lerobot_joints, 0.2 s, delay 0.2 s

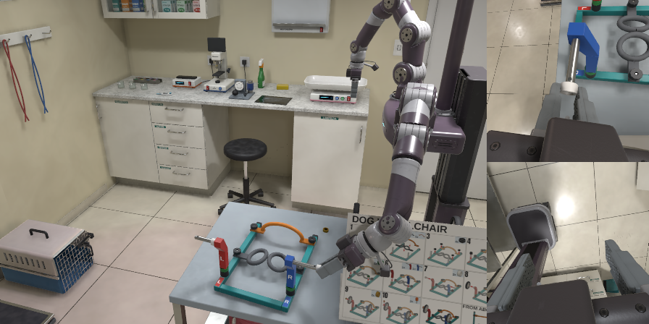R joints 42 1 30 115 0 34 -42, 278 -385 335, 0 0 -100, 0 -100 0, 94. L joints 82 80 18 30 60 54 -133, 298 748 163, 72 10 -68, -11 -96 -26, 21. Torso joints 915. Base. Camera 257 1590 898, 26 -86 -44, -96 -28 -2
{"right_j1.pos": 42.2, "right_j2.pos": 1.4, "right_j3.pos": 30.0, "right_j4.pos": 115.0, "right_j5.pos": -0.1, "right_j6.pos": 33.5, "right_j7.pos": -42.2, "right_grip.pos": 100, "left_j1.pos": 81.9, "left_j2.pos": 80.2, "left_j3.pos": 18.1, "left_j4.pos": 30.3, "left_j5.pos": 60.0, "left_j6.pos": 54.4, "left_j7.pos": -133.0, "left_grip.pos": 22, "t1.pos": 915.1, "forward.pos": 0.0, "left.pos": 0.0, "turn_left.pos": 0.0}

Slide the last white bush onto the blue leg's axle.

{"right_j1.pos": 42.2, "right_j2.pos": 1.4, "right_j3.pos": 30.0, "right_j4.pos": 115.1, "right_j5.pos": -0.1, "right_j6.pos": 33.5, "right_j7.pos": -42.2, "right_grip.pos": 100, "left_j1.pos": 77.5, "left_j2.pos": 81.3, "left_j3.pos": 16.9, "left_j4.pos": 29.5, "left_j5.pos": 60.2, "left_j6.pos": 51.7, "left_j7.pos": -129.4, "left_grip.pos": 1, "t1.pos": 915.1, "forward.pos": 0.0, "left.pos": 0.0, "turn_left.pos": 0.0}
